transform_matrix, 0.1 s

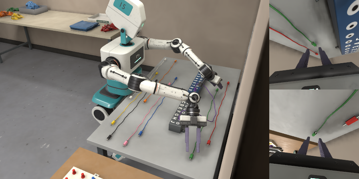R 673 -469 46, 24 -66 -71, 94 35 0, 40. L 672 211 47, 30 64 -71, -91 42 0, 42. Base. Camera 817 -1352 923, -39 76 -52, 89 45 -2
right matrix: -0.247 0.938 0.244 0.673 0.664 0.347 -0.663 -0.469 -0.706 -0.002 -0.708 0.046; gripper: 0.040
left matrix: -0.293 -0.909 0.296 0.672 -0.643 0.416 0.643 0.211 -0.707 -0.002 -0.707 0.047; gripper: 0.042
base: 0.000 0.000 0.000

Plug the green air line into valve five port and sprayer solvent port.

right matrix: -0.251 0.936 0.248 0.673 0.662 0.352 -0.661 -0.469 -0.706 -0.002 -0.708 0.046
left matrix: -0.293 -0.909 0.296 0.672 -0.644 0.416 0.642 0.211 -0.707 -0.002 -0.708 0.047
